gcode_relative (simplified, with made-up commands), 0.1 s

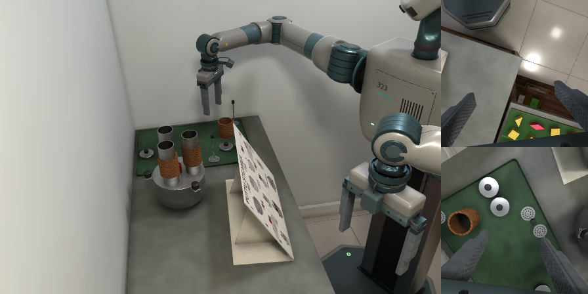R 325 -668 237, 0 0 -100, 90 44 0, 84. L 547 250 399, 0 0 -100, 0 100 0, 128. Base. Camera 1088 548 1050, -44 -69 -58, -82 57 -5

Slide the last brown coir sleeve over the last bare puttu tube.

T1 G91 G1 X-15.5 Y-13.1 Z-10.4 A0.1 B0.1 C-0.2 S83.8
